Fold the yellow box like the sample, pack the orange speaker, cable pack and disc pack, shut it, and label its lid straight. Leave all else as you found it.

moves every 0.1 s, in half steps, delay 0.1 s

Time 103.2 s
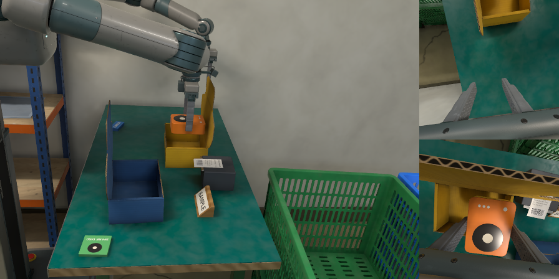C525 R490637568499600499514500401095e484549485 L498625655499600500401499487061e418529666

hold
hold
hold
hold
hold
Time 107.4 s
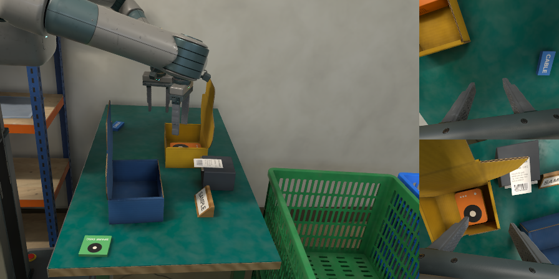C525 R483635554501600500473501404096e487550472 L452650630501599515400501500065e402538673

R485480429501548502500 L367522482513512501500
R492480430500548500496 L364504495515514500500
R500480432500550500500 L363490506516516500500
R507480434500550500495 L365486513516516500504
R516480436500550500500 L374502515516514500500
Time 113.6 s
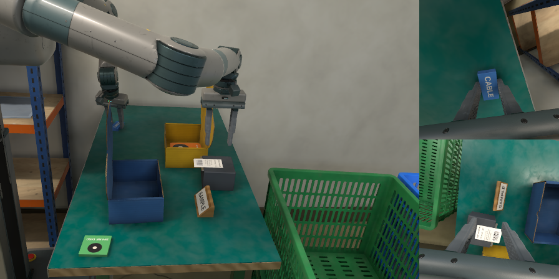C525 R517625508500600500401500486060e485545430 L408672631505595530401500516039e385555674

L523394486502508499500e498452515
L546406477502520499500e520460507
L564428468500532500500e541468499
L583454461500542500500e561482490
L595470454500548500500e572492483
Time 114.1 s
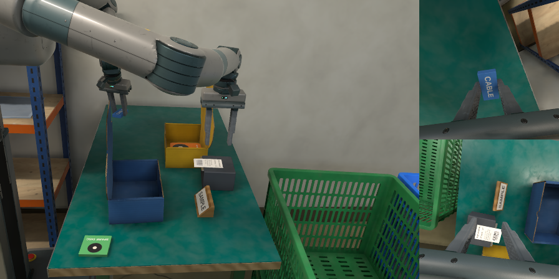C525 R517625508500600500401500486060e485545430 L414654628508595530403500524039e385547676

L601478452500550500500e577496477
L603480450500550500500e578494475
L601480450499548498500e576488476
L601480450499548498500
L601482450499548498500
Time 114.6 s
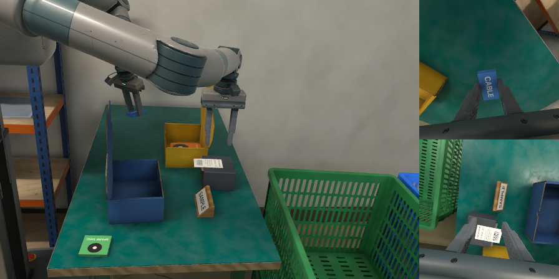C525 R517625508500600500401500486060e485545430 L433649619516595526416500555039e399545672

L601482450500550500500
L603482450500550500500
L602480448499550498500
L600480448499548498500
L600480448499548498500
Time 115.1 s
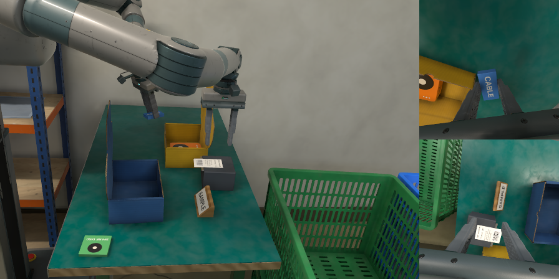C525 R517625508500600500401500487060e485545430 L454646609524595519440500580039e413541667

L600480448499548498500
L600480448500548500500
L596482449500548500500e564464460
L593486452499546498500e561464459
L571506463499536498500e548482464
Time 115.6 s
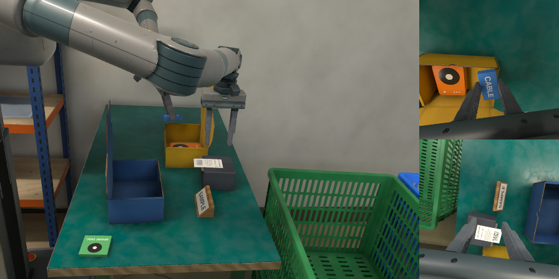C525 R517625508500600500401500486060e485545430 L474643599529595510469500595039e426535660

L547524475499524498500e535502470
L523526486500514500500e520516480
hold
hold
hold
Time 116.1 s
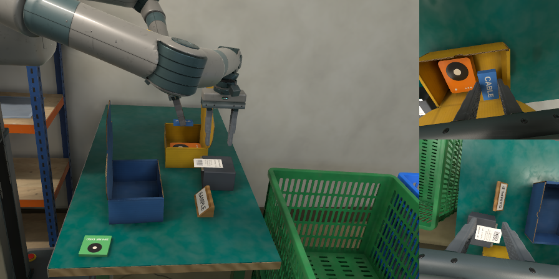C525 R517625508500600500401500486060e485545430 L484646594530595504487500599039e432534654

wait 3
L498498501
hold
hold
L497528503
L495560505
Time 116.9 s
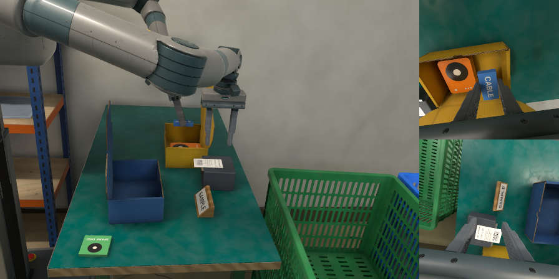C525 R517625508500600500401500487060e485545430 L484646594530595504487500599039e432535654

L495592505500502500500
L497604503
L498598501
L496582499
L498560499
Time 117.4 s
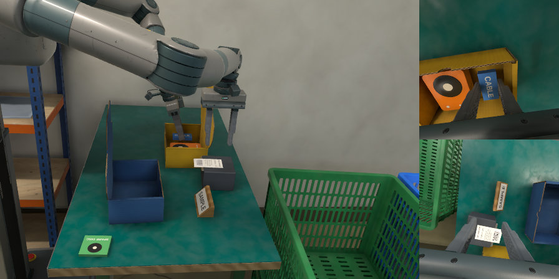C525 R517625508500600500401500486060e485545430 L484664595530595504488500599039e432545651

L498542499
L498526499
L498512499500500500512
hold
hold
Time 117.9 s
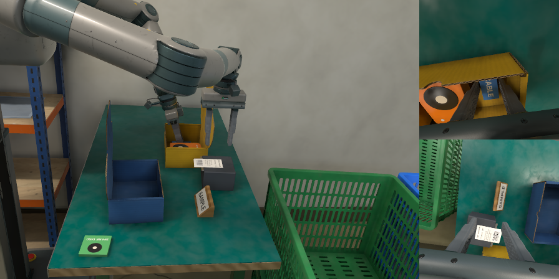C525 R517625508500600500401500486060e485545430 L484671594530595504488500599051e432552649

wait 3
R492504471504500501500 L498468501
R488510439508502500503 L498434501
R482518401513502501500 L500396500
R476522378517502502506 L499372496
R472526365519502503500 L498360499500498500500e497404528
